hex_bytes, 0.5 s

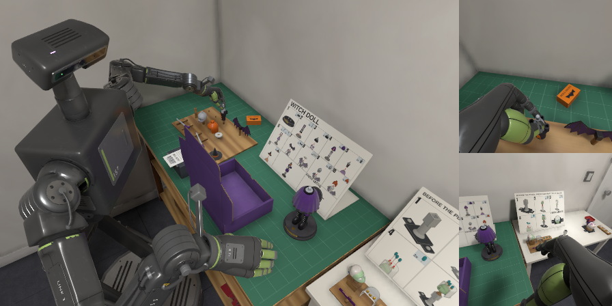R 26 606 350, 6 86 50, 99 -1 -12, 96, tips 15 -12 123, 21 106 124, 4 106 125, -13 107 122, -28 104 102. L -43 835 1256, 45 87 -22, -42 -1 -91, 0, tips 15 -39 124, 16 -58 125, 6 -45 63, -10 -43 56, -22 -41 51. Base. Camera 954, -1 68 74, 100 1 0

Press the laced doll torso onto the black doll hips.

8008008008008008000008008008008008008008008008008008008008008008009A78EA73B8208017E9FFF800800800800800800800800800800800800800800800800800800
